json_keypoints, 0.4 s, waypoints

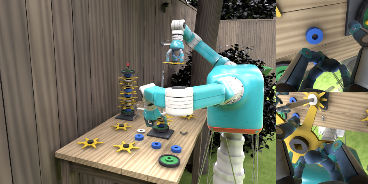R 347 -16 407, -2 20 -98, -67 -73 -13, 24, tips 0 -55 123, -11 0 104, 0 -18 79, -51 0 124. L 369 276 105, -4 -34 -94, 62 -75 24, 32, tips 0 63 123, -11 0 103, 0 17 79, -61 0 123. Base. Camera 24 1330 543, 37 -90 -22, -92 -39 1
{"right": {"points": [349.1, -39.3, 524.5, 361.5, 0.4, 409.8, 331.7, -31.8, 403.9], "thumb": [0.0, -55.2, 123.3], "index": [-11.1, 0.0, 103.9], "middle": [0.0, -17.5, 79.1], "ring": [-50.9, 0.0, 123.7]}, "left": {"points": [374.1, 316.6, 217.7, 385.1, 256.6, 111.1, 352.7, 295.8, 98.6], "thumb": [0.0, 63.2, 123.2], "index": [-11.0, 0.0, 103.1], "middle": [0.0, 17.5, 78.5], "ring": [-61.0, 0.0, 123.1]}, "base": [0.0, 0.0, 0.000]}

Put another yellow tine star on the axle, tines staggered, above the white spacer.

{"right": {"points": [385.2, 46.8, 537.9, 395.3, 80.6, 422.3, 374.2, 60.1, 418.3], "thumb": [0.0, -48.6, 123.9], "index": [-11.6, 0.0, 103.4], "middle": [0.0, -17.4, 79.4], "ring": [-41.9, 0.0, 123.8]}, "left": {"points": [364.6, 341.8, 179.5, 375.6, 281.8, 72.9, 343.1, 321.0, 60.4], "index": [-10.6, 0.0, 103.5], "middle": [0.0, 16.9, 79.1], "ring": [-60.8, 0.0, 123.0]}, "base": [0.1, 0.0, 0.000]}
